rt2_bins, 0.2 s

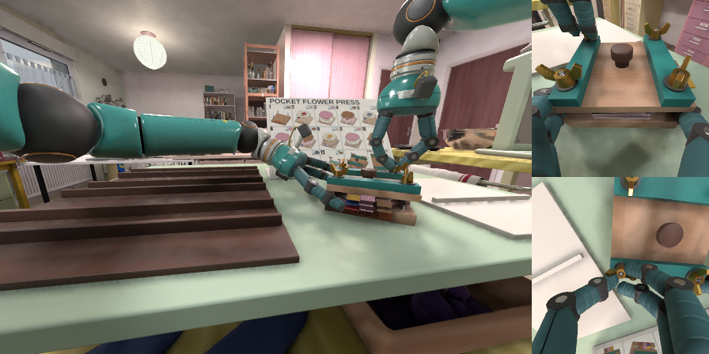R 542 -209 876, 0 0 -100, 24 97 0, 1, tips 0 -10 144, 12 12 146, -12 3 143. L 529 -106 823, -31 -85 -42, -92 37 -7, 117, tips 0 68 146, 12 -67 146, -12 -65 147. Base. Camera 184 9 925, 97 9 -23, 9 -100 0

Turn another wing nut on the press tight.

0 127 127 128 128 128 82 255 128 127 129 128 128 128 128 129 129 128 128 128 128 128 128 48 128 128 128 128 128 128 128 128 128 128 128 128
